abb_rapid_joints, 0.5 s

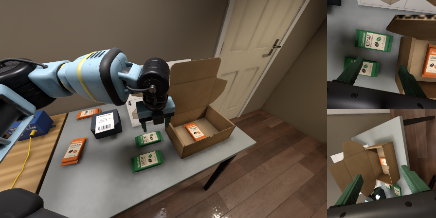R joints 106 79 -35 129 100 -78 108, 450 -294 287, 57 42 -71, -59 -40 -71, 80. L joints 134 31 -90 110 -89 95 -71, 490 115 134, 15 8 -99, 49 -87 1, 73. Torso joints 313. Base. Camera 226 21 444, 75 19 -63, 24 -97 0
T_ROB_R: MoveAbsJ [106.1,79.3,-34.9,129.2,100.4,-77.9,108.1], vmax, fine, tool0;
T_ROB_R: g_MoveTo 80.0;
T_ROB_L: MoveAbsJ [134.4,30.6,-90.3,110.3,-88.6,94.6,-71.0], vmax, fine, tool0;
T_ROB_L: g_MoveTo 73.4;
Set_torso [312.6];
Set_base [0.0,0.0,0.0];

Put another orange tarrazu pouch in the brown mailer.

T_ROB_R: MoveAbsJ [105.7,79.5,-35.1,129.4,100.3,-77.6,108.0], vmax, fine, tool0;
T_ROB_L: MoveAbsJ [133.5,54.0,-91.0,128.8,-90.9,93.8,-77.9], vmax, fine, tool0;
T_ROB_L: g_MoveTo 76.4;
Set_torso [315.1];
Set_base [-0.3,0.1,0.0];
